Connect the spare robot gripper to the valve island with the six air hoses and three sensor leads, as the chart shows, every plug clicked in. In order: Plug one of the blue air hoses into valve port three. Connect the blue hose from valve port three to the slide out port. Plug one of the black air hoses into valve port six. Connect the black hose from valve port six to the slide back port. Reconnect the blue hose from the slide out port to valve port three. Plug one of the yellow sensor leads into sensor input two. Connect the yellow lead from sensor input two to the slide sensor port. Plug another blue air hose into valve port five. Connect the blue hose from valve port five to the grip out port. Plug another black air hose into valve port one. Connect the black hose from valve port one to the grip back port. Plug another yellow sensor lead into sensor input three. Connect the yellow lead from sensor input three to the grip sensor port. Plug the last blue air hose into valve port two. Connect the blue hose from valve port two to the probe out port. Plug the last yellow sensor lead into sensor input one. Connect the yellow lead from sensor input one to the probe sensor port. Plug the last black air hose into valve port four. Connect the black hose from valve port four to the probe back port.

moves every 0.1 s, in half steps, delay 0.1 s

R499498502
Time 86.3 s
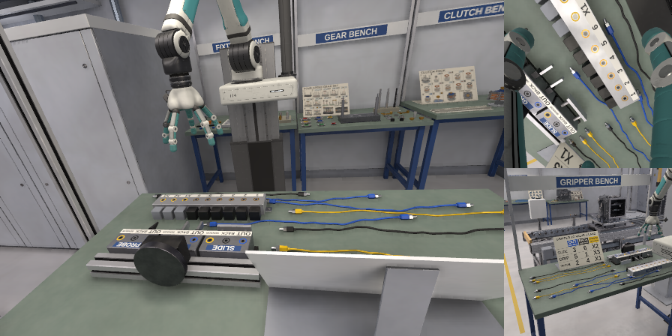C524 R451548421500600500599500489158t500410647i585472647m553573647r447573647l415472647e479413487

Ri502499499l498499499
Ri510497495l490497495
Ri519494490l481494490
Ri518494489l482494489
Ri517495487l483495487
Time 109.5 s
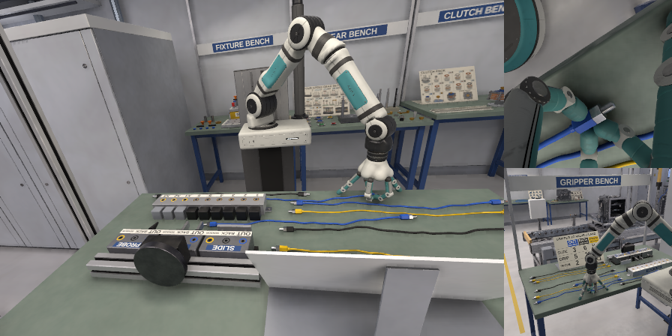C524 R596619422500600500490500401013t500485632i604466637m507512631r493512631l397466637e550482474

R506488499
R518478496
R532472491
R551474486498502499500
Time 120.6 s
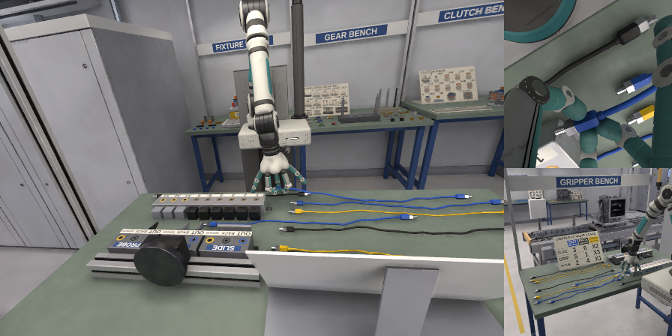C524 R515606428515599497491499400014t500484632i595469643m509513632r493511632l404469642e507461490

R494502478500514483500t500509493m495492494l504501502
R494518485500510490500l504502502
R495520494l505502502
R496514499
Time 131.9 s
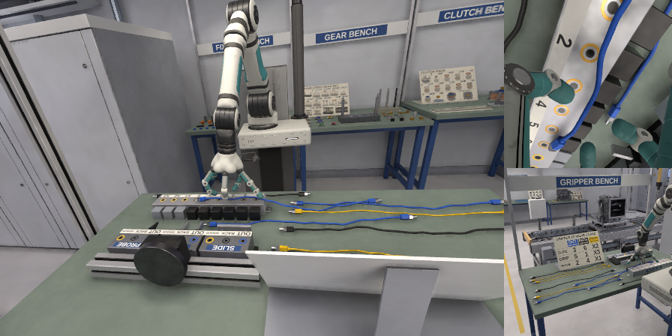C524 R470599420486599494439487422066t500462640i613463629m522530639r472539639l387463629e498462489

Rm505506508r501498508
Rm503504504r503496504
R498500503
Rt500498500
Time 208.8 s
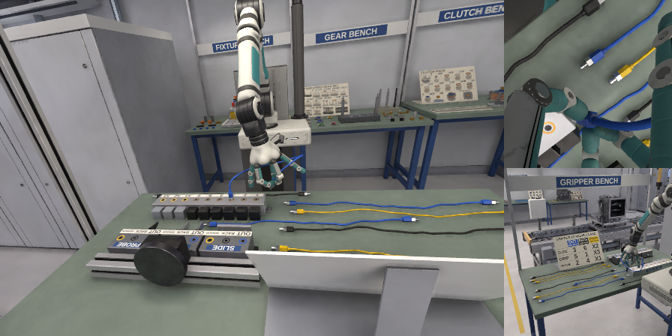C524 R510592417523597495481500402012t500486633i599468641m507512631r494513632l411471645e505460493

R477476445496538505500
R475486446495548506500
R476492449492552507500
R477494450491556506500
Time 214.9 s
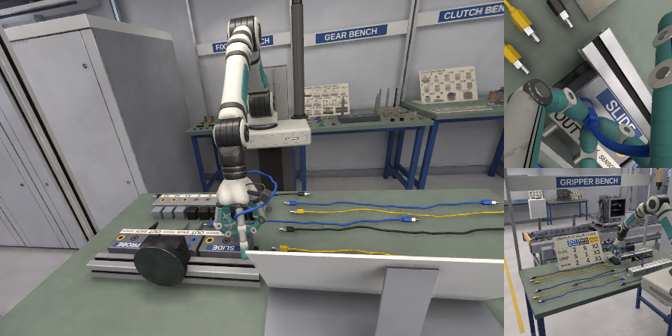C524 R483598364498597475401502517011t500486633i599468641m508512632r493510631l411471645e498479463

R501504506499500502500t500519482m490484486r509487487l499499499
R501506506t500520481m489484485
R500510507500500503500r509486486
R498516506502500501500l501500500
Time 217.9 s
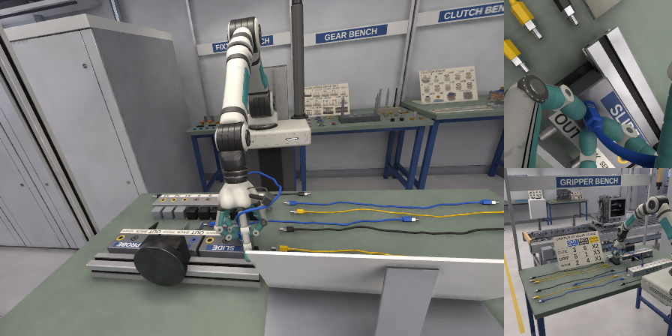C524 R484600365498597475400500507022t500481632i613463629m511515633r489515632l390464632e498480462

R496480499508450503500t500498500m501502500r499502500l497499497
R497486498509442502500t500496500m502503500r497504500l496499496
R496488499507438500500t500494500m504505500r496506500l498499498
R494488501506438499500t500491500i500500501m506507500r494508500l496499496
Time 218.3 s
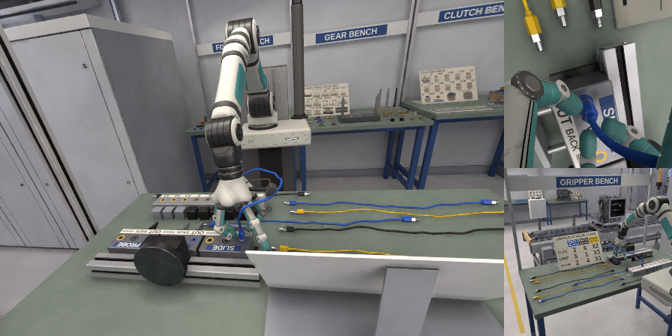C524 R483597364506598482406499466032t500475633i615463626m514519633r486519632l390465632e496481461

R493488502504438501500t500492501m505507501r495507501
R493490502503438500500i499500502
R492490504502436497500i498500502
R489490504502436497500m501501500
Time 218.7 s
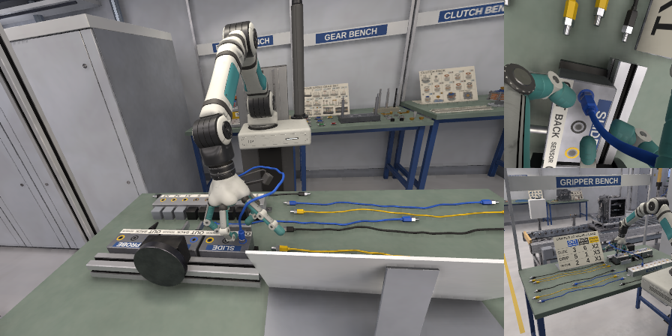C524 R482595365513598489432501427048t500468634i614463628m519526634r481526633l390465632e494484459

R488490506500438497500
R488490506498438496500
R490490507498438493500
R491490506498444493500i501500499
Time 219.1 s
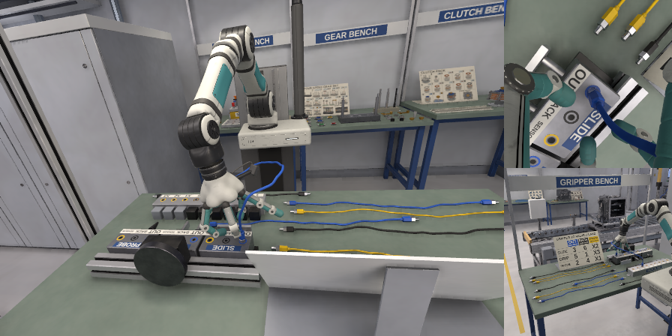C524 R480593366521598496477501403049t500468634i612463630m519526633r481526633l390465632e491486457

R491492506498452493500
R494494505498466496500
R496496502498478496500
R499496502
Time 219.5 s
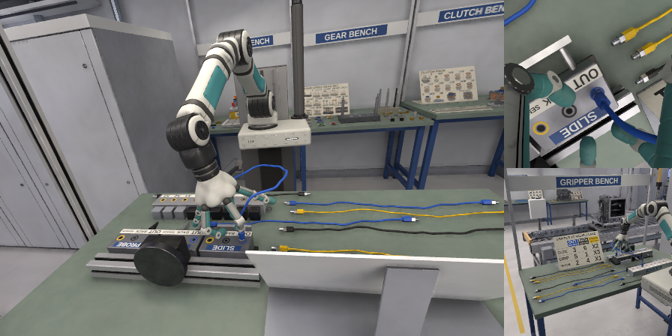C524 R479592366524597500499500400049t500468634i612464630m519526633r481526633l390465632e489489456

R498498503500498500500
hold
hold
hold
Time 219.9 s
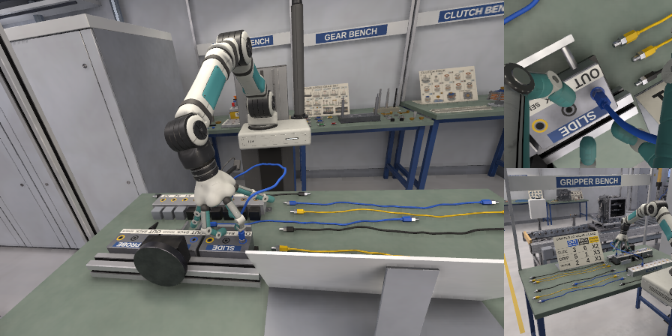C524 R479592366524597500500500400049t500468634i612464630m519526633r481526633l390465632e489489456

R495492504498496499500t500499501m500501501r499501501
R487484508495494496500t500498501m501502502r499502502
R473474512491490496500
R460464517488484496500t500499501m501501501
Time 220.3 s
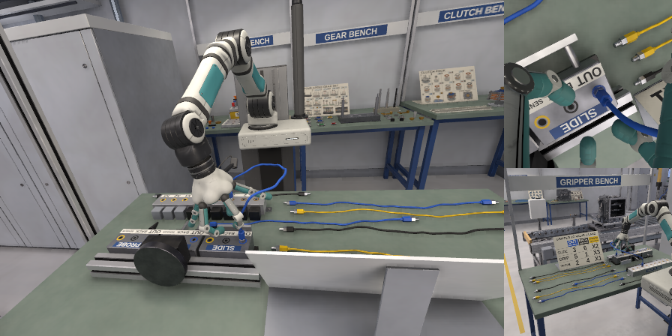C524 R476589367526597498505497400052t500466634i612464630m520528635r480527635l390465632e488487458

R454450521489484494500
R452440527489486494500
R455430529491492496500
R460420533494498498500t500501499m500499499r500500499
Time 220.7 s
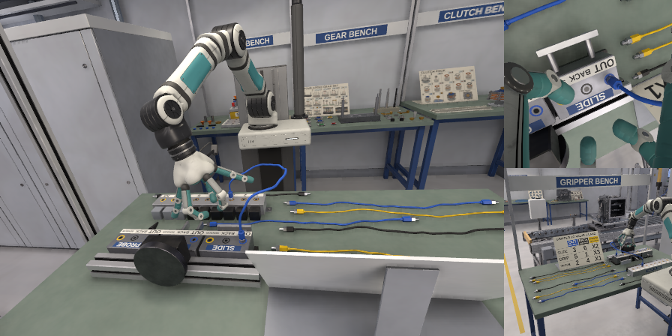C524 R466577372530595493515488402053t500466635i612464630m520528635r480528635l390465631e484481465

R468414536498506499500
R474412541499512502500t500501498i501500499m499499498r501499498l498499498
R489414552501516506500t500502499m499499500r501498500
R501418561501518506500t500501499i502499498m499500499r500499499l497499497
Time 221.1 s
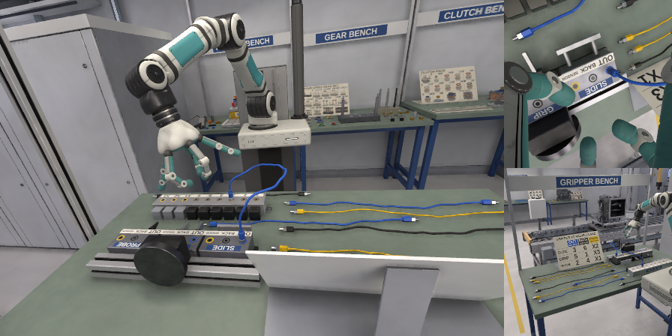C524 R461558381528595489507487401050t500467634i611464631m519527634r481527634l389464631e486471476

R512428564500520507500l497499497
R517442560500520507500
R516458545501516506500i501500499
R510474530502510504500
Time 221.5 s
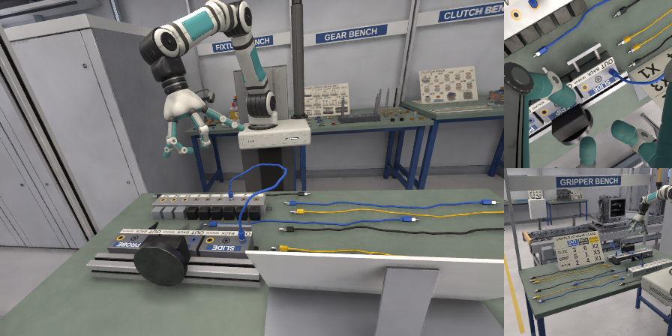C524 R464546393521597485494486401049t500468633i613463629m519526633r481526633l389464631e493462491

R504488515
hold
R499498502
hold
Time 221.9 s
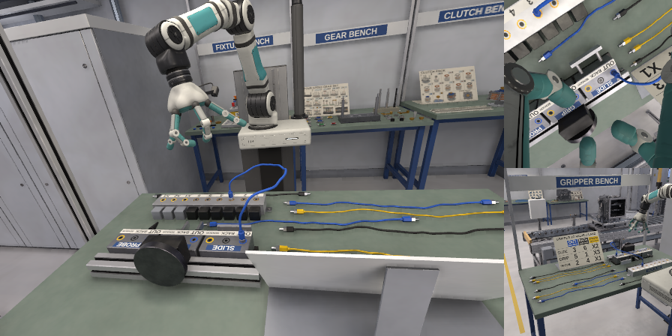C524 R464544394520597486492487401049t500468633i611464631m519527633r481526633l389464631e494461493

R501498506l499499498
R508500516500500503500i502499498m500499499r501499499l498499498
R517502533502502504500t500501499m499498499l498499498
R535504559505504506500t500501500i501500499l498499498
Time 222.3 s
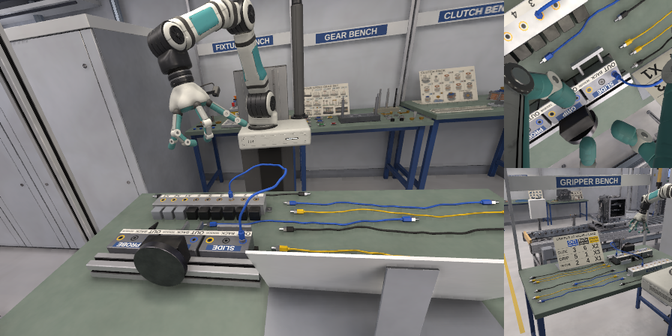C524 R466545398519597486492488401048t500468633i612463630m519526632r481526632l389464630e496460496

R550506586508506509500t500504499i498501501m498497499r502497499l501500501
R563508603510506513500t500502500i501500499m499499500r501499500l499500499
R565510609512506514500t500502499i501500499m498498499r502498499l500500499
R567510613513506512500t500498501i504499496m500500501r500500501l498500498
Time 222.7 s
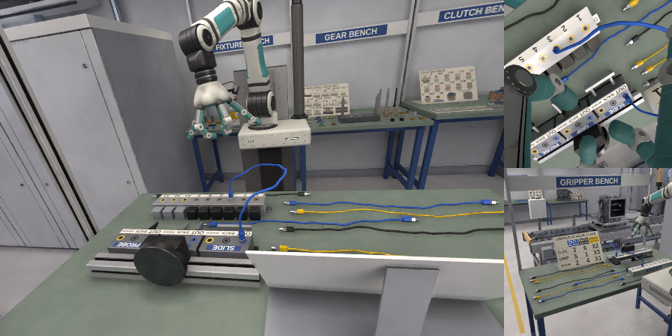C524 R478547418509599492488493401043t500471632i610465632m517524632r483524632l389464631e505455515

R568514609512508511500t500501501m499498501r501498501
R573524595510508510500t500501499i503499497m499498499r501498499l497499497
R580536576508508509500t500508495i499500500m495493496r505493496l501500500
R588554549506510505500t500503500i503499497m499498500r502498500l497499497
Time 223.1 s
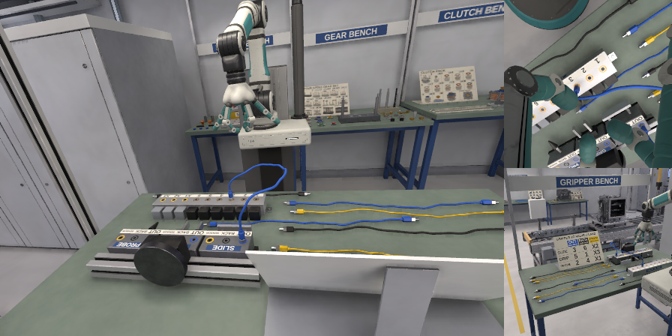C524 R494552438501600498483498402037t500473631i609465633m515521631r484521631l391465633e510456534

R595568527504512501500t500502500i503499497m499499500r501499500l497499497
R602576512503512500500t500498502i506498495m501501502r499501502l495498495
R601580506501510498500t500500501m500500501r500500501
R594584501500510497500t500505498i502499498m497496498r503496498l498499498
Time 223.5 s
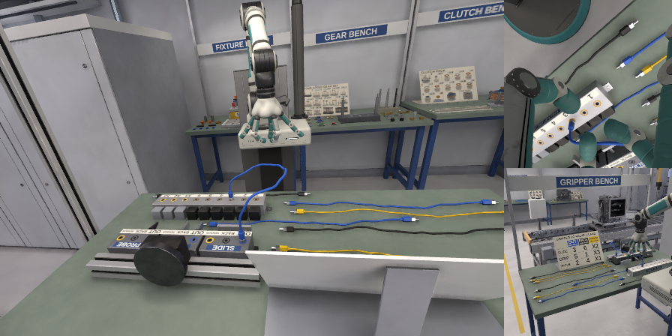C524 R516568442499600500474500403035t500474632i610464632m515520632r485520632l392465633e508455530

R584588496500508497500t500501501i503499497m500500501r500500501l496499496
R567594488500506497500t500502499i502499498m499498499r501498499l496499497
R552598481t500498501i504499496m501502501r499502501
R538594479t500499501i503499497l496499496
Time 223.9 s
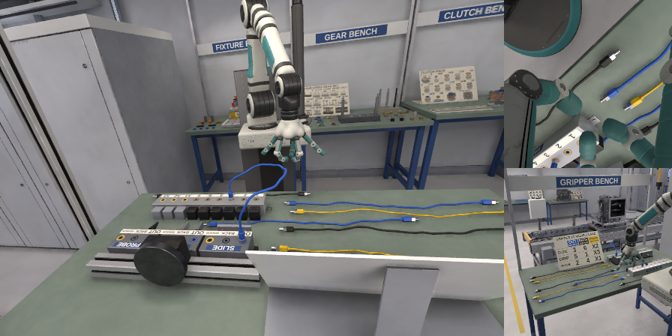C524 R531588440499600500470500405030t500477631i611464631m513518632r486518632l389464631e511456511

R530584480
R519562484i503499497
R511540488
R505518494
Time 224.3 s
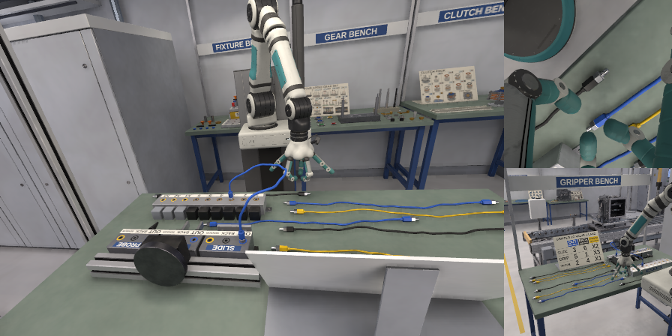C524 R536602437499600500470500405033t500476633i612464630m514520632r486520632l387463629e517459496

Ri502499498
hold
Ri501500499
R499502502t500501500m500499501r500499501
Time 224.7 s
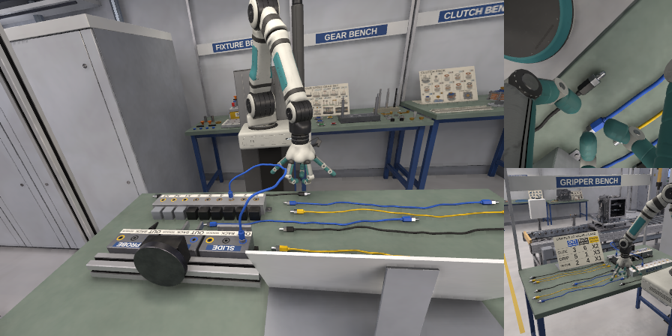C524 R536603436500600500470500405033t500476633i613463629m514520632r486520632l387463629e517460495

R499520504500494500500t500502499i499500500m500499500r500499500l501500501
R502540507500488500500t500504497i497501503m498497498r502497498l504501504
R504554505500486500500t500501500i501500500m499499500r501499500l500499500
R504558505500488500500t500499501l499500499
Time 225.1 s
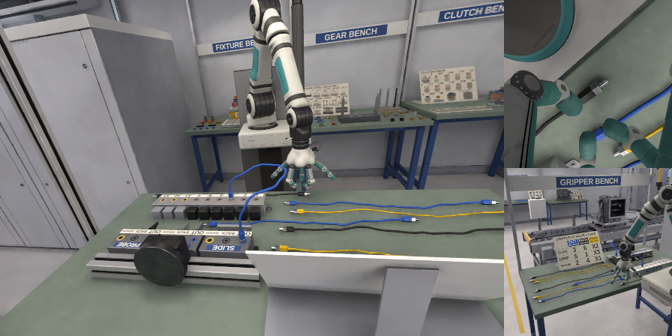C524 R537611437500600500477500403028t500479631i612464630m513518632r487518631l389464631e520462489

R502546504498492499500
R500532503
R498520503
R499512502
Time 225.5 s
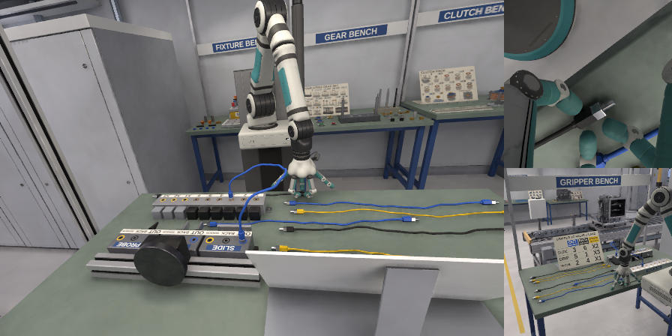C524 R537619437500600500480500402030t500477632i612464630m513518633r487518633l387464629e522466482

hold
R499500502
Rt500501500m499499500r501499500
Rt500505500m497496500r503496500
hold
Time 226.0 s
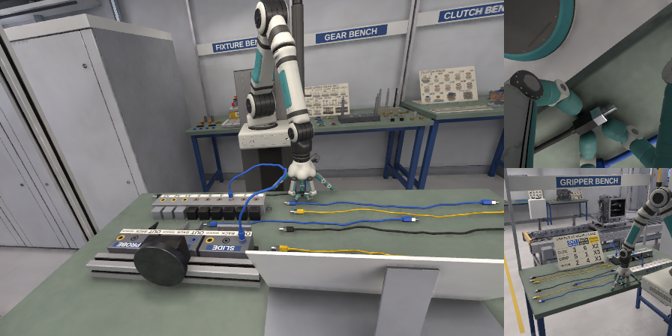C524 R537620437500600500480500402027t500479632i612464630m512517633r488517633l387464629e522466481

Rt500505500m497496500r503496500
Rt500504500m497496500r503496500
Rt500504500m497496500r503496500
Rt500500499m500499499r500499499
